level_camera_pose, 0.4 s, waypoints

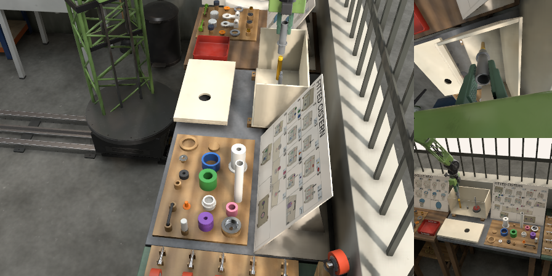R 234 804 1274, 0 100 0, 99 0 -13, 23. Base. Camera 1819, -1 71 70, 100 2 0
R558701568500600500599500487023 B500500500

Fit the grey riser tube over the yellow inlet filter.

R558712568500600500599500487013
